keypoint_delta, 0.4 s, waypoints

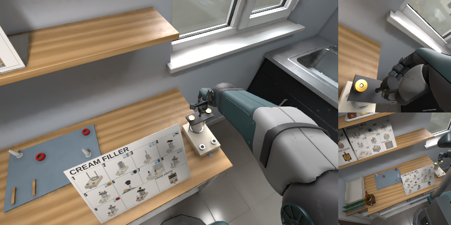R 146 556 427, 0 100 0, -1 0 100, 30, tips 15 24 124, 22 68 126, 4 69 125. Base. Head 72 54. Camera 787, 0 81 58, 100 0 0

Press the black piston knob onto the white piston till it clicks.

R500501501500500487500501509t500492500i500508500m500508500 B500500500 E499500
